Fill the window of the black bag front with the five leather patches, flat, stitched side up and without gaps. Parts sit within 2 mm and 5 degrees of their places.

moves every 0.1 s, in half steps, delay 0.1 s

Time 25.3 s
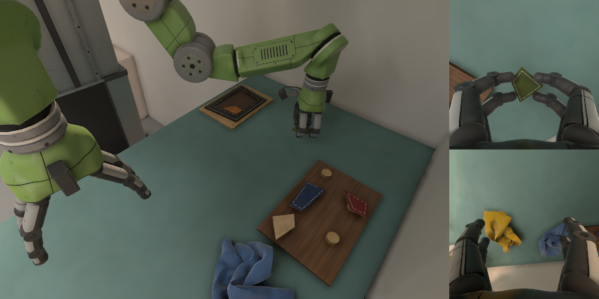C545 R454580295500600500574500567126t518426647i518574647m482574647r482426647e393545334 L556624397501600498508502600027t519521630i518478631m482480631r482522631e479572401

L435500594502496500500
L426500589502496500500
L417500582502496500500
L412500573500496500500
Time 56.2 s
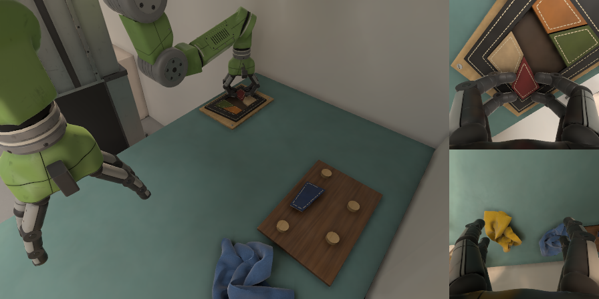C545 R454580295500600500574500567126t518426647i518574647m482574647r482426647e393545333 L515633454503600497400503493026t519522631i518480631m482481630r482520631e461575399

Lt500501500i500501500m500501500r500499500
L498498500i500499500m500499500r500501500
Lt500502500i500498500m500498500r500502500
Lt500503500i500497500m500497500r500503500
Lt500502500i500496500m500495500r500504500
hold
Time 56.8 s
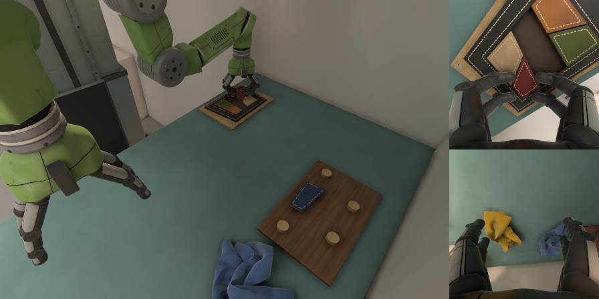C545 R454580295500600500574500567126t518426647i518574647m482574647r482426647e393545333 L515633454503600497400503493030t519525631i518478631m482479631r482522631e461575399

hold
hold
Lt500499500
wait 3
L498486500t500503500i500497500m500497500r500503500
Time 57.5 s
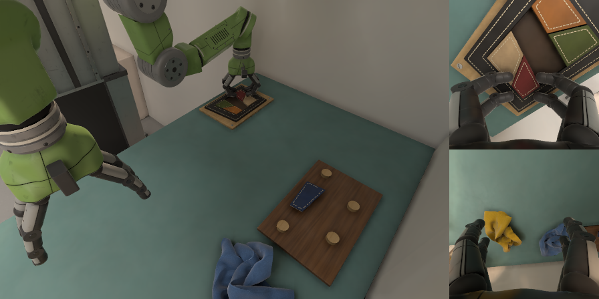C545 R454580295500600500574500567126t518426647i518574647m482574647r482426647e393545334 L515633454503600497400503493033t519524631i518476631m482476631r482524631e461575399

L502470498t500508500i500492500m500492500r500508500
L516458486500504500500t500507500i500493500m500493500
L533454468500508500500
L554468447500514502500
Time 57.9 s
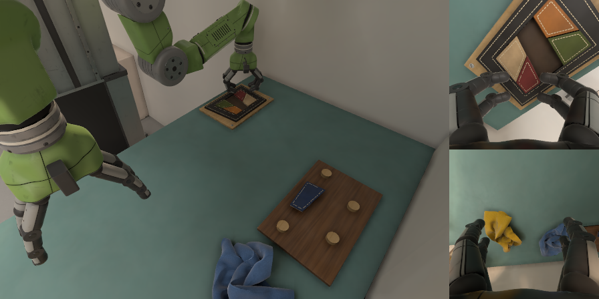C545 R454580295500600500574500567126t518426647i518574647m482574647r482426647e393545334 L518626451503600498400503495046t519531631i518469631m482469631r482531631e462574399

L571486433500518500500
L578498424500520500500
L577500420500520500500
L575500419500520500500
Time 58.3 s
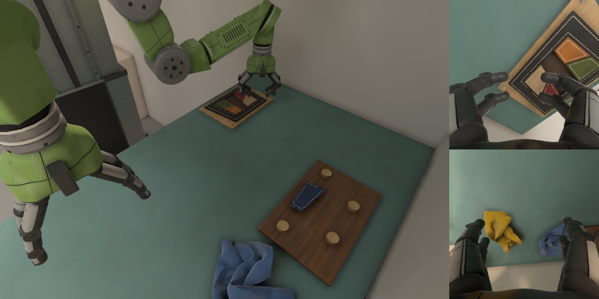C545 R454580295500600500574500567126t518426647i518574647m482574647r482426647e393545334 L533624436501600499400502509047t519532631i518468631m482468631r482532631e465574402

L571500417498520498500
L566500412498522498500
L562498408500522498500
L553498405500520498500
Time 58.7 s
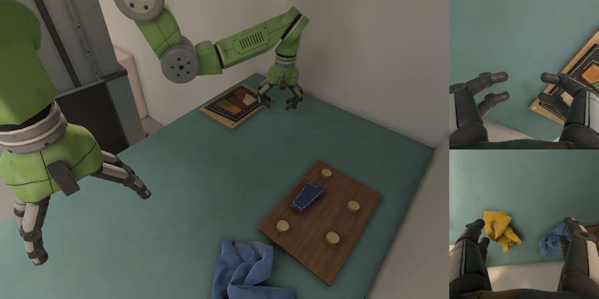C545 R454580295500600500574500567126t518426647i518574647m482574647r482426647e393545334 L547624418501600499403501524047t519532631i518468631m482468631r482532631e472574403

L547498402498520498500
L538500397498520500500
L532498396500520500500
L522498393500520498500
